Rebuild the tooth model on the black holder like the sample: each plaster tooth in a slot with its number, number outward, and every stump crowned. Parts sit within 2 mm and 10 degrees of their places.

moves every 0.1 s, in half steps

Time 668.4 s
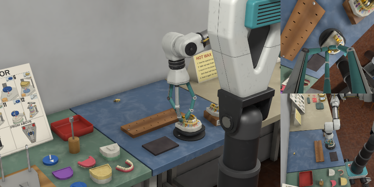C524 R537694630510599494571488430006t500497698i512506699m489506699e615596656

hold
R500502497
hold
hold
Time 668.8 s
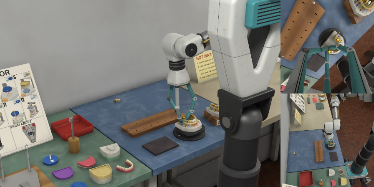C524 R537695630510599494571488430006t500497698i512506699m489506699e615597656

Rt500501500
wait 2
R500500497
R500502497
R500504497m513498496
R500504497
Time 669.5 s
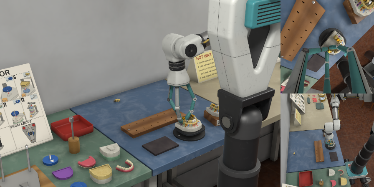C524 R537696630510599494571489430007t500496699i512506699m489505699e615597656

R500504497
R500504497
R501504498
hold
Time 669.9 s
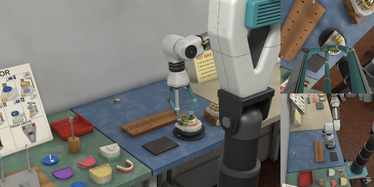C524 R537697630510599494571489430007t500496699i512506699m489506699e615598655

hold
hold
Ri490498497m510499497
Rt500501500i497499499m503500499
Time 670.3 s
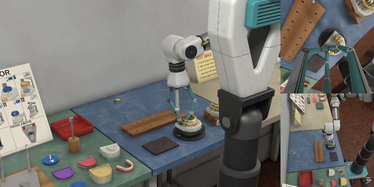C524 R537697630510599494571489430007t500496699i512506699m489506699e615598655

Rt500499500i501500500m499500500
Rt500498500i501501500m499500500
Rt500498500i501501500m499501500
Rt500497500i502502500m499502500
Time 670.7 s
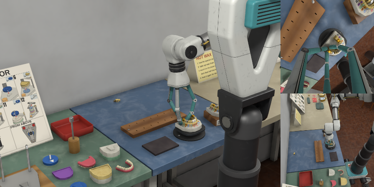C524 R537697630510599494571488430011t500495699i513507699m486506699e615598655

Rt500492500i505503500m496503500
Rt500486500i506504500m493505500
Rt500485501i503503500m495503500
Rt500488501i500501500m499501500
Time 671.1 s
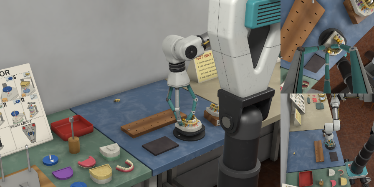C524 R537697630510599494571489430028t500483698i519511699m480511699e615598655

Rt500491501i498499500m502499500
Rt500500501
Rt500504500
Rt500505500m501500500
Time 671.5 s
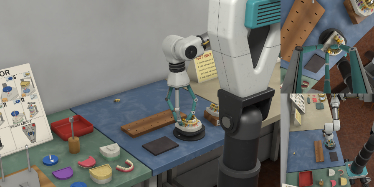C524 R537697630510599494571489430029t500478700i517510699m482510699e615598655

hold
hold
hold
R498488496
R498478496t500501500
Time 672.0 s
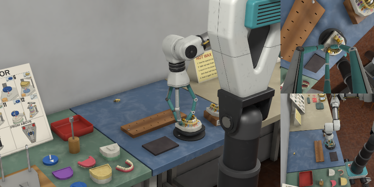C524 R537696630510599494571489430027t500480700i517510699m483510699e615598655

R500464497
R498454499500502500500
R490458507502516501500
R477466520506534502500
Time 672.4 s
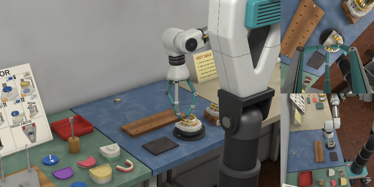C524 R537690631510599494567489427027t500481700i517510699m483510699e615595656

R460480540512560504500
R441490559515582506500
R429498572516596509500
R421504579514604511500
